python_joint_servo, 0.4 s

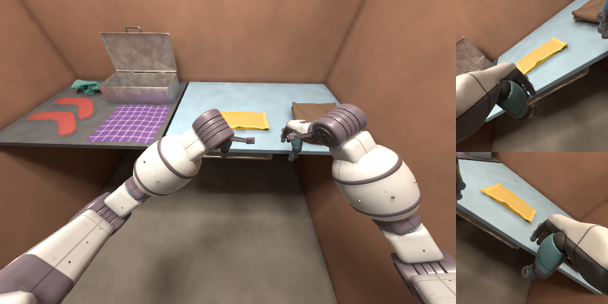R joints 49 39 -19 130 30 -96 35, 641 -220 952, 6 0 -100, 100 6 6, 75, tips 21 10 153, 30 106 155, 6 106 154. L joints 63 26 -45 127 15 -106 55, 631 37 935, 6 0 -100, -100 -3 -6, 29, tips 21 -34 153, 30 -82 154, 6 -83 155. Torso joints 452. Base. Head 3 49. Camera 208 4 1406, 66 3 -75, 5 -100 0
right.servo_j([0.856, 0.673, -0.334, 2.270, 0.517, -1.667, 0.604])
right.gripper.move(0.075)
right.move_thumb(0.021, 0.010, 0.153)
right.move_index(0.030, 0.106, 0.155)
right.move_middle(0.006, 0.106, 0.154)
left.servo_j([1.091, 0.455, -0.794, 2.223, 0.262, -1.850, 0.955])
left.gripper.move(0.029)
left.move_thumb(0.021, -0.034, 0.153)
left.move_index(0.030, -0.082, 0.154)
left.move_middle(0.006, -0.083, 0.155)
torso.move(0.452)
base.move(0.000, 0.000, 0.000)
head.move(0.048, 0.851)

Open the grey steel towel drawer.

right.servo_j([0.856, 0.674, -0.334, 2.271, 0.517, -1.668, 0.604])
left.servo_j([1.046, 0.491, -0.841, 2.263, 0.133, -1.761, 0.982])
left.move_thumb(0.021, -0.033, 0.153)
left.move_middle(0.006, -0.082, 0.154)
